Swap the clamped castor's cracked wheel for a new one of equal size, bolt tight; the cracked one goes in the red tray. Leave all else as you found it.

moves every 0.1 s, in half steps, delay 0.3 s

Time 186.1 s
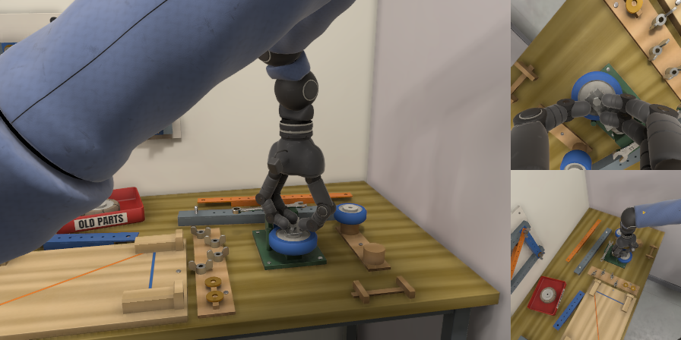C517 R518589448500600499415501552014t500481659i515518660m485517660e540455351

R491496495501400502500
R493496496501402502500e479478508
R495496494500400500500e474474511
R494496492500400500500
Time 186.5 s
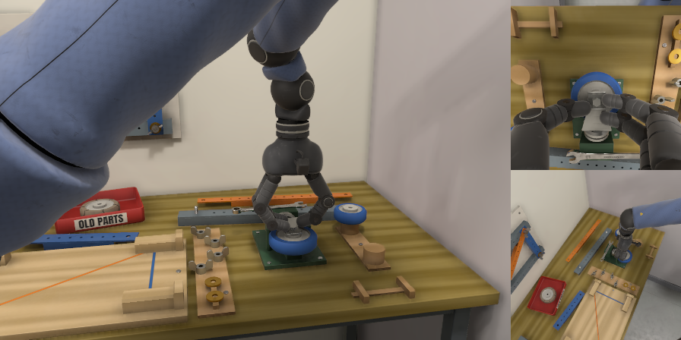C517 R516589448501600499402501480014t500481659i515518660m485517660e535449352

R494496492499402502500e477478508
R497496491499400502500e474476509
R499496491500400500500e474478509
R499498491501402502500e476480509
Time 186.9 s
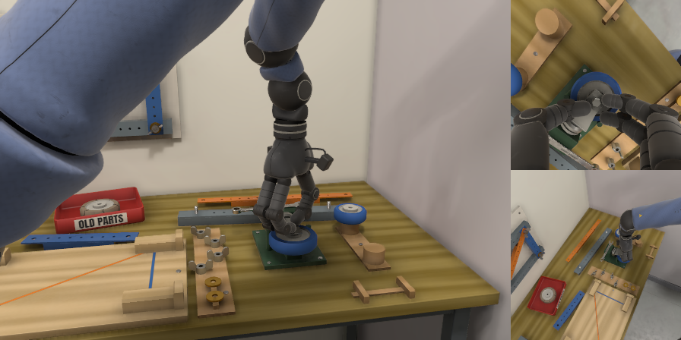C517 R515589448501600500441500419014t500481659i515518660m485517660e529443354

R500496492501400502500
R501496490499400502500
R503496490500400500500
R502498492500400500500
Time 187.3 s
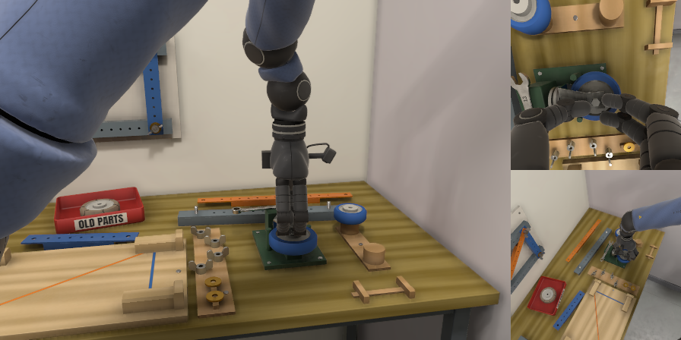C517 R515589446500600500511500401014t500481659i515518660m485517660e522437355

R504496495499400502500e472482516
R506496495499400502500
R506496495501408502500e496498505
R504496495502424501500e542530486
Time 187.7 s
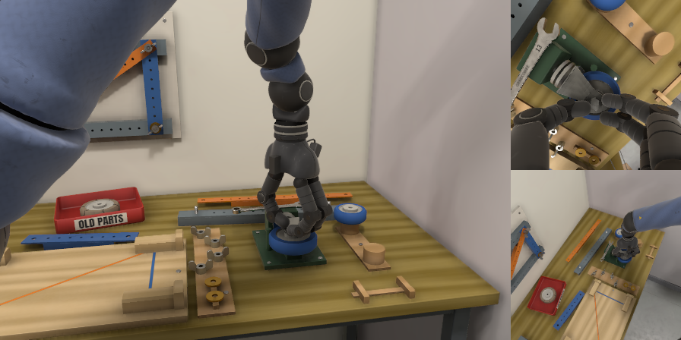C517 R515589445501600500576499435014t500481659i515518660m485517660e516432356

R503498497500450500500e558542482
R501498498500476500500
hold
hold
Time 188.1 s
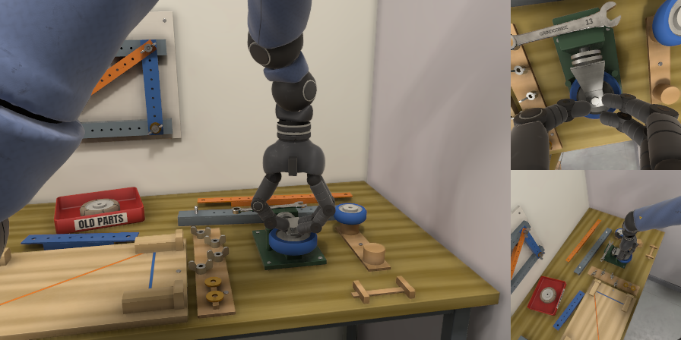C517 R516589444500600500600500496014t500481659i515518660m485517660e515431356

hold
hold
hold
hold
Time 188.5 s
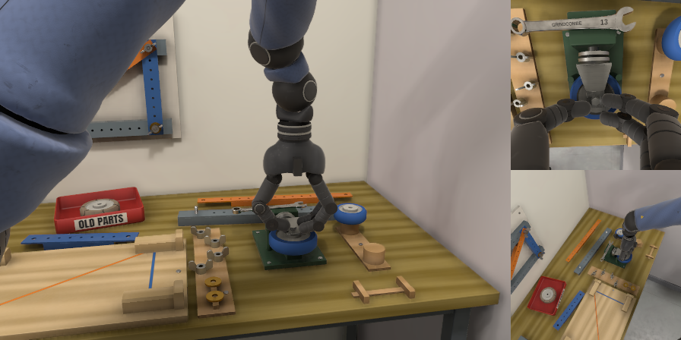C517 R516589445500600500600500506014t500481659i515518660m485517660e519434354

hold
R501496498500488500500t500505500i500495500m500496501e524520497
R501498498499476502500e540532491
R501498498499482502500t500505500i500495500m500495500e540534493
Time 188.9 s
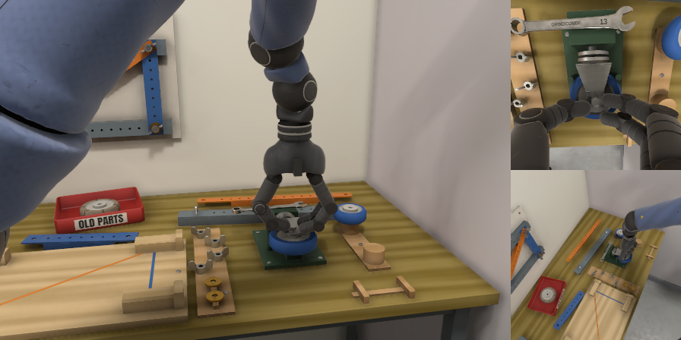C517 R517589444500600500600500506014t500481659i515518660m485517660e519434354

Rt500499500i500495500m500494500e531528495
Ri500495500m500494499e526526497
R498498499501506498500i500500499m500495500e526524497
R496498499501526498500t500504497i500498498m500499498e523524499
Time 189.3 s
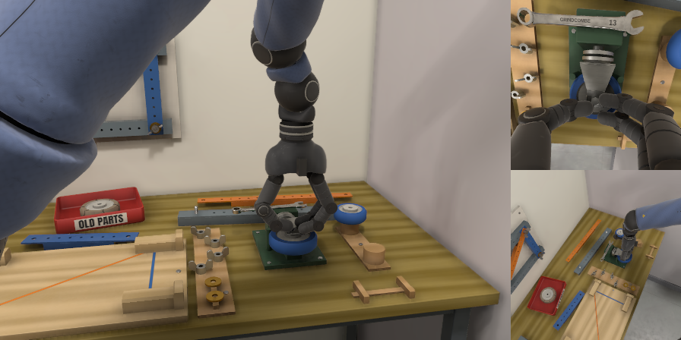C517 R517589444499600500598501517005t500485659i515513660m485513660e524438352

R494498498500548500500t500504498
R494496498500572500500t500504498i500497499m500500499
R494496500501590498500t500504499i500496499
R494498500501596498500t500505498
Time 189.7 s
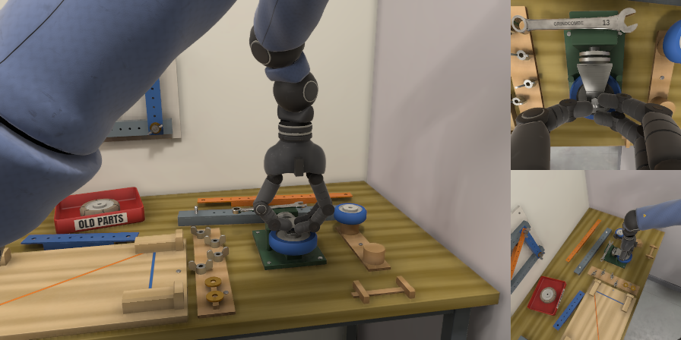C517 R517590445500600500600500504003t500485658i515512660m485508659e529443350

R493498502500598500500i500495498m500499500
R495498503500598500500t500506497m500498499
R496498505499596498500t500506497i500494497
R496498505499598498500t500507496i500493497m500498499
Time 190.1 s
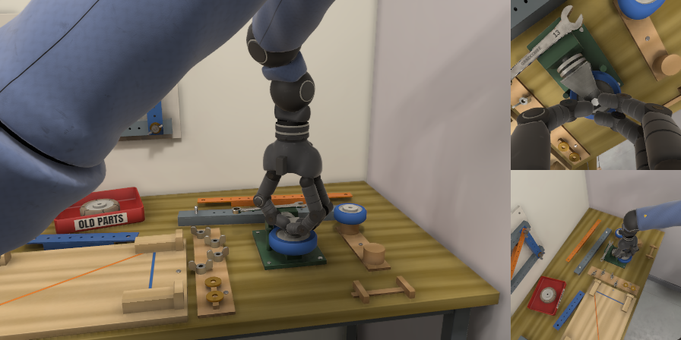C517 R515589445500600500582500442002t500485659i515512660m485508659e534448349

R498500506500598500500t500507496i500492496m500498499
R501500504500598500500t500508496
R503498505501598498500e520528508
R503498505501598498500t500508495i500490495m500498499
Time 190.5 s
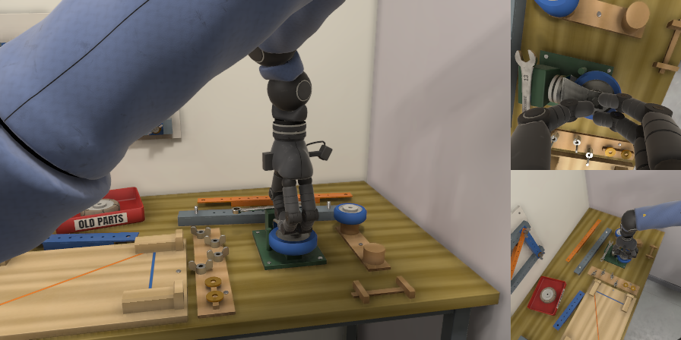C517 R514589446500600500523500403001t500486659i515513661m485506658e539454349

R503500503500596500500
R503500503500596500500t500509495i500488494m500498499
R506500502501596498500e508516507
R506500502501594498500e502506507
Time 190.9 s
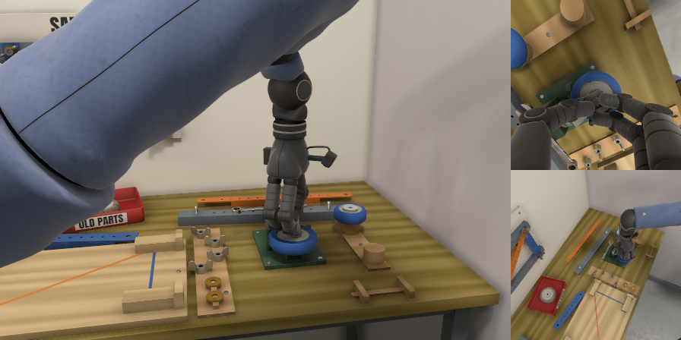C517 R515589448500600500452500412000t500487659i515514661m485504657e544459349

R504500499500590500500
R506500500500594500500
R506500500500596500500
R505500497501596498500
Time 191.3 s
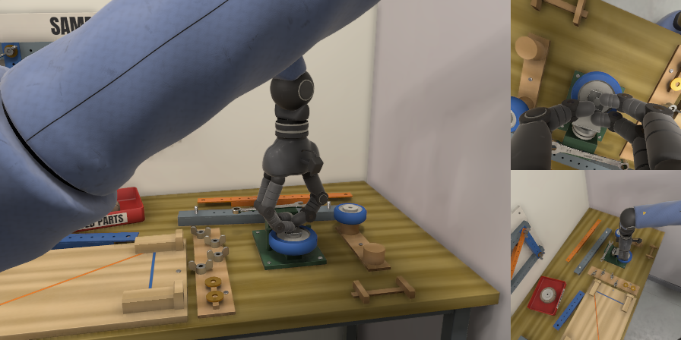C517 R516589448500600500407500464000t500487659i515514661m485503657e546463350

R505500497501596498500
R505500497501598498500
R506500495501598498500e513524500
R506500495500598500500
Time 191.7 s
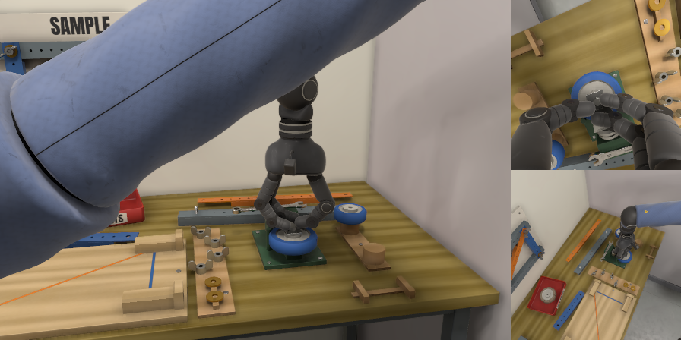C517 R517589448500600500406500534000t500487659i515514661m485503657e549468349

R504500495500598500500
R504500495499598498500
R502500494499598498500
R500500494501598498500
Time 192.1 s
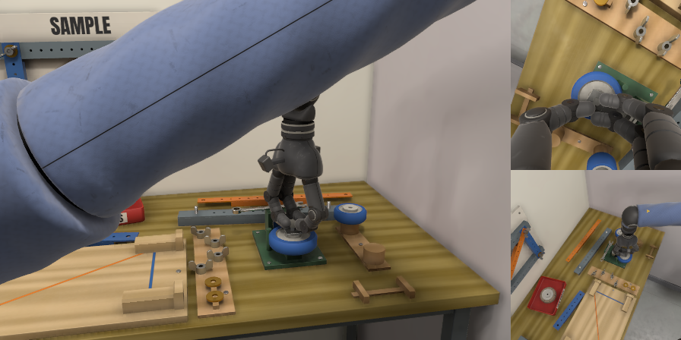C517 R518589447499600500452499588000t500487659i515514661m485503657e552473347

R500500494501594498500e504506495
R500500494500582500500e482464497
R499500496500562500500e477454501
R501500496501532498500
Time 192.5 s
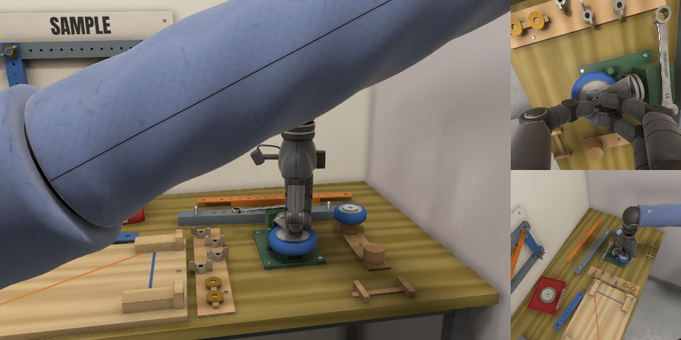C517 R518589446500600500522500597000t500487659i515513661m485503657e555478346

R502500499500510500500
hold
hold
R501500498501498498500t500506497i500492496
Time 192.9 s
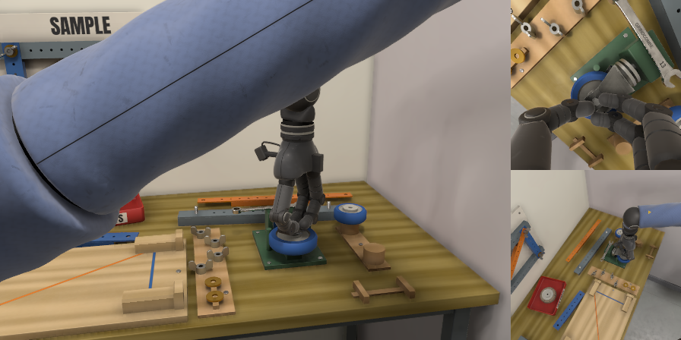C517 R518589445500600500556500583000t500487659i515513661m485503657e552471346

Rt500501499i500498499
R502500499500498500500t500499500i500501500m500501500
R502500499500494500500t500497500i500503500m500503500
R500498500500474500500t500496500i500505500m500504500
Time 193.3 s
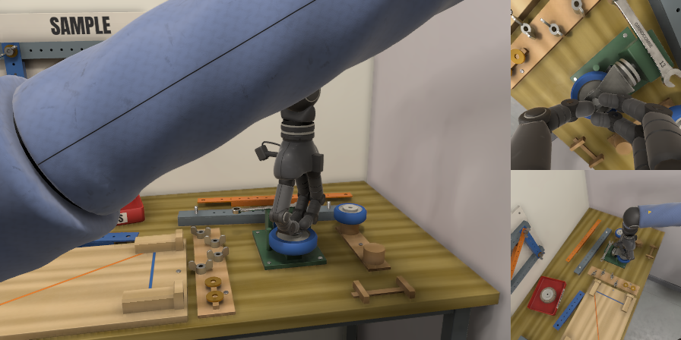C517 R518589445500600500556500583000t500486659i515513661m485503657e552472346

R500496500500450500500t500494500i500506500m500508501
R499496502500428500500t500496500i500506500m500510502
R499496504500412500500m500509503e488480507
R499496504500404500500t500500499i500499499m500506502
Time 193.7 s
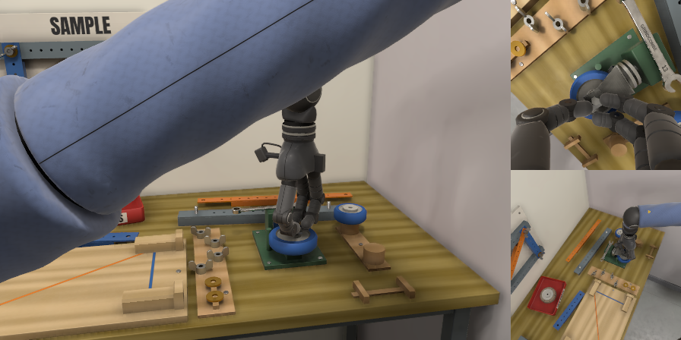C517 R519590446500600500545500589005t500483659i515516661m485506656e552471346

R498496506501400502500m500504502
R497498503499400502500e484478510
R497498503500402500500
R495496503500400500500t500501500
